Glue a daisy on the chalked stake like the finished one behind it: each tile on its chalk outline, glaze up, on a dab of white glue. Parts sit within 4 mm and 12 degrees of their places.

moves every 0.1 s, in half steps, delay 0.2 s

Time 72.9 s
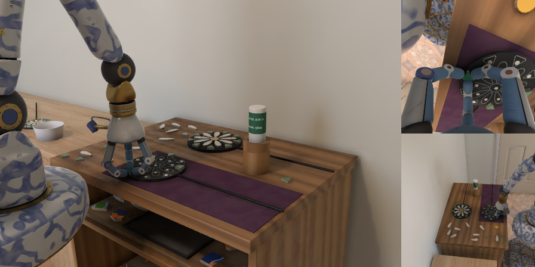C517 R456590470503600500577498564015t500483631i514508631m487507632e418459446

R491472516499486502500t500497501i503502501m497502501
R483468537499476502500t500498500
R474476561500466500500
R463486583499456502500t500499500
R456494595499454502500
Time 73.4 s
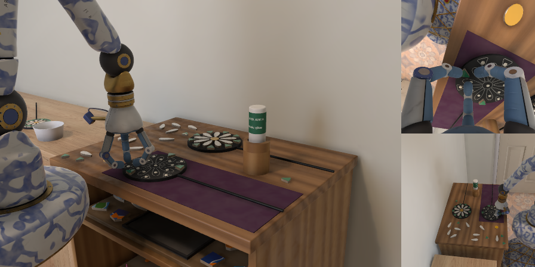C517 R453584476502600500568498574026t500479632i519511633m482511633e414457443

R451498602499454502500
R450500606499454502500
R451502604501454502500
R452506601501452502500
R460512588501456502500e500522558
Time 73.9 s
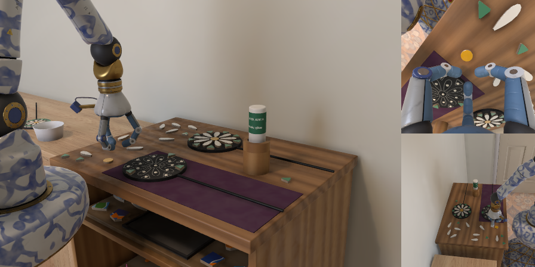C517 R440583504502600499530500595026t500479632i519511633m482511633e414461456

R470522568501462502500
R478530548501468502500
R489528524502480501500
R498520508502490501500
R500510500502496501500
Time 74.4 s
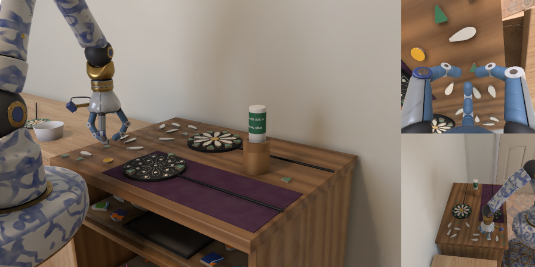C517 R431588523500600499494501600027t500479632i519511633m482511633e415467469

hold
hold
hold
R496502501
R491504502
